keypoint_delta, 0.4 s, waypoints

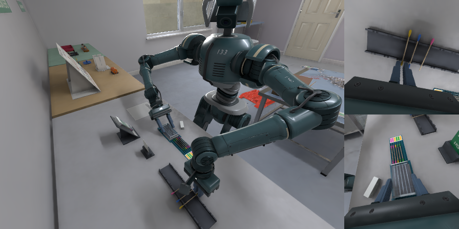R -43 531 617, 41 69 -59, -82 0 -57, 51. L 73 532 278, 0 100 0, -59 0 81, 9. Base. Camera 558, -2 58 81, 100 4 0

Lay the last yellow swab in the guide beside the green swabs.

R496497505493504499506505508 L500496502502499496497499503 B500500500
